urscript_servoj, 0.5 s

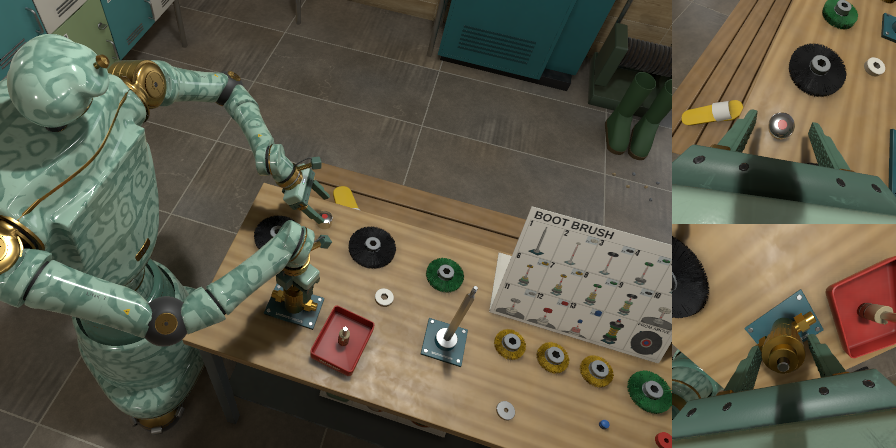R joints 73 -3 -68 64 97 -119 -150, 524 40 873, 0 2 -100, 94 -34 0, 64. L joints 27 55 -40 121 43 -86 -94, 499 310 850, 64 11 -76, 15 -99 -1, 72. Torso joints 306. Base. Camera 741 -520 1994, -13 56 -82, 95 31 6
servoj([1.2666, -0.0489, -1.1876, 1.1200, 1.6971, -2.0770, -2.6240]) # right
rq_move(106) # right
servoj([0.4652, 0.9571, -0.6923, 2.1184, 0.7577, -1.5067, -1.6421]) # left
rq_move(87) # left
set_torso([0.306])
set_base([0.000, 0.000, 0.0000])

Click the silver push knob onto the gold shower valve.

servoj([1.2671, -0.0502, -1.1864, 1.1172, 1.6990, -2.0763, -2.6261]) # right
rq_move(199) # right
